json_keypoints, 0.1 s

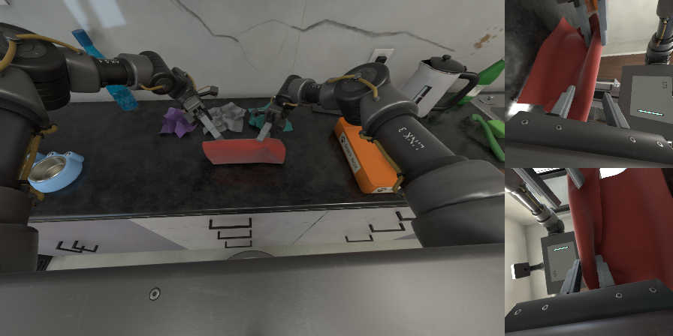R 490 -49 116, -86 50 -6, 7 0 -100, 26. L 506 84 132, -69 -58 -44, -53 0 85, 51. Base. Head -3 56. Camera 121 -4 517, 56 -3 -83, -5 -100 0
{"right": {"points": [593.8, -109.2, 123.1, 488.4, -49.4, 139.2, 491.5, -49.3, 93.2]}, "left": {"points": [588.2, 153.5, 185.0, 486.7, 83.9, 162.5, 524.7, 84.1, 102.4]}, "base": [0.0, 0.0, 0.000], "head": [-0.054, 0.979]}

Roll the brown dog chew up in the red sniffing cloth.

{"right": {"points": [593.6, -109.3, 123.3, 488.4, -49.5, 137.6, 491.3, -49.4, 95.2]}, "left": {"points": [575.3, 157.1, 199.3, 479.9, 84.4, 163.3, 526.4, 84.8, 109.5]}}
